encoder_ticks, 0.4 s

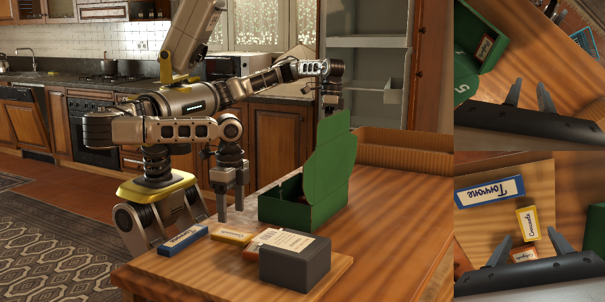R joints 101 59 -101 103 -85 88 -141, 441 -281 951, 0 0 -100, -8 100 0, 73. L joints 118 59 -107 98 -67 89 -118, 443 276 1038, 0 -17 -98, -42 89 -16, 31. Torso joints 385. Base. Camera 1086 -1204 1405, -56 79 -26, 82 57 -3
3203,2715,901,3223,1085,3046,449,73,3390,2724,828,3159,1282,3061,704,31,385,0,0,2048

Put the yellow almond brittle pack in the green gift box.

3170,2716,890,3226,1060,3013,454,73,3390,2724,828,3159,1282,3061,704,31,385,0,0,2048
